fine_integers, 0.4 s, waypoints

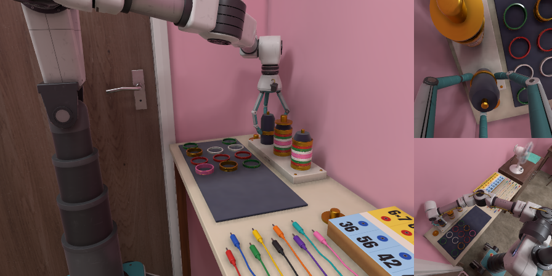R 648 110 74, -1 -1 -100, -71 71 0, 53, tips 0 -31 199, 29 17 199, -28 17 199. Base. Camera 170 -869 416, 23 92 -32, 97 -25 -4
64775,10969,7438,12012,-28948,74,5254,0,-3130,19917,2894,1729,19936,-2812,1726,19948,0,0,0

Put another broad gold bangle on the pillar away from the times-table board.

64696,10934,3667,12066,-28984,114,5115,0,-3255,19931,2993,1732,19936,-2923,1722,19949,3,-6,0
